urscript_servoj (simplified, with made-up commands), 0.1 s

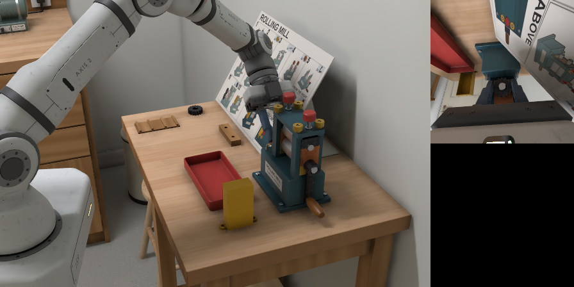R joints -41 51 77 -41 79 -46, 593 270 961, 19 -69 -70, 96 26 0, 39. Torso joints 528. Base. Camera 396 -794 1551, 4 87 -49, 100 -6 -3
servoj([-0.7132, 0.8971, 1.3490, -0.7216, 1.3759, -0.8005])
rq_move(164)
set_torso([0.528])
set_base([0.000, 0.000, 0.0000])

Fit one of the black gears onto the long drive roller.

servoj([-0.7131, 0.8983, 1.3476, -0.7216, 1.3761, -0.8009])
rq_move(140)
set_base([0.000, 0.000, 0.0001])
